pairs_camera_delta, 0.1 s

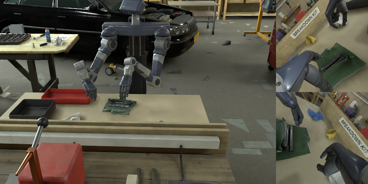R -309 44 1855, 1 90 43, 60 34 -73, 10, tips 15 29 124, 16 65 125, 6 43 74, -10 40 66, -21 39 60. L -100 16 1933, 1 91 42, 28 -41 87, 96, tips 15 12 123, 21 -104 125, 4 -106 125, -12 -107 122, -28 -104 102. Base. Camera 1744, -1 -90 -43

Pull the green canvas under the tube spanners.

R: position x=+0 y=+0 z=+0 grip=-1 thumb thumb_x=+0 thumb_y=+0 thumb_z=+0 index index_x=-1 index_y=+0 index_z=+0 middle middle_x=+0 middle_y=+0 middle_z=+0 ring ring_x=+0 ring_y=+0 ring_z=+0 little little_x=-1 little_y=+0 little_z=+0 | L: position x=-15 y=+5 z=+7 rotation rx=-0.3 ry=-2.4 rz=-0.8 thumb thumb_x=+0 thumb_y=+0 thumb_z=+0 index index_x=+0 index_y=-1 index_z=+0 middle middle_x=+0 middle_y=+0 middle_z=+0 ring ring_x=+0 ring_y=+0 ring_z=+0 little little_x=+0 little_y=+0 little_z=+0 | base forward=+0 left=+0 turn_left=+0.0
